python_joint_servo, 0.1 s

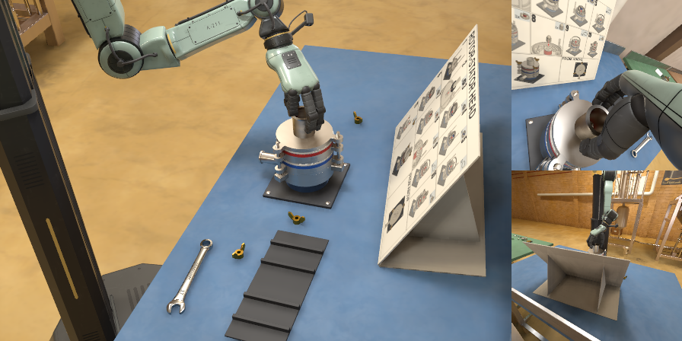R joints 13 4 104 -36 -94 64, 499 -213 192, -2 -1 -100, 10 -100 1, 67, tips 20 14 149, 31 99 150, 8 100 150, -13 49 76. Torso joints 840. Base. Camera 56 -1491 1110, 19 76 -62, 95 -31 -9
arm.servo_j([0.224, 0.069, 1.816, -0.628, -1.646, 1.117])
arm.gripper.move(0.067)
arm.move_thumb(0.020, 0.014, 0.149)
arm.move_index(0.031, 0.099, 0.150)
arm.move_middle(0.008, 0.100, 0.150)
arm.move_ring(-0.013, 0.049, 0.076)
torso.move(0.840)
base.move(0.000, 0.000, 0.000)

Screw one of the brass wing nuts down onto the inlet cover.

arm.servo_j([0.225, 0.068, 1.823, -0.628, -1.650, 1.113])
arm.gripper.move(0.068)
arm.move_thumb(0.020, 0.012, 0.149)
arm.move_index(0.030, 0.100, 0.150)
arm.move_ring(-0.013, 0.048, 0.079)
